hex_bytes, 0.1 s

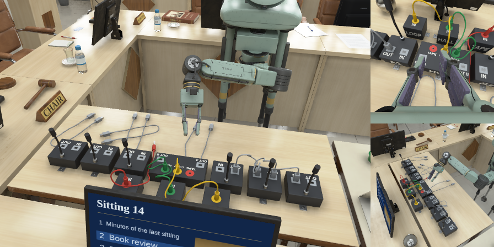R 32 671 862, 0 66 -75, -100 -3 -3, 29. Base. Camera 827, 1 60 80, 100 -1 0

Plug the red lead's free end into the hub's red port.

7818907B37A0758889C15800800800
